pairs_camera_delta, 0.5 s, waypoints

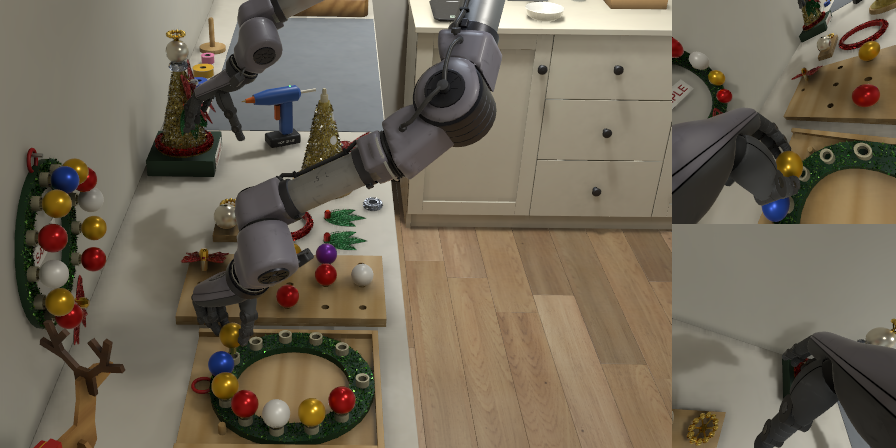R -248 -191 1837, -1 86 51, -92 -21 33, 96, tips 15 -12 123, 26 105 124, 5 106 125, -16 106 122, -40 102 103. L -162 166 1400, -1 86 51, 73 35 -58, 32, tips 15 -23 124, 23 -71 125, 5 -70 125, -12 -43 56, -28 -40 51. Base. Camera 935, 1 -86 -51

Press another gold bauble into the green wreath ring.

R: position x=+0 y=+0 z=+0 | L: position x=+1 y=+9 z=+4 grip=-14 thumb thumb_x=+2 thumb_y=-23 thumb_z=-7 index index_x=-1 index_y=+12 index_z=-3 middle middle_x=+0 middle_y=+12 middle_z=-4 ring ring_x=+0 ring_y=+0 ring_z=+0 little little_x=+0 little_y=+0 little_z=+0
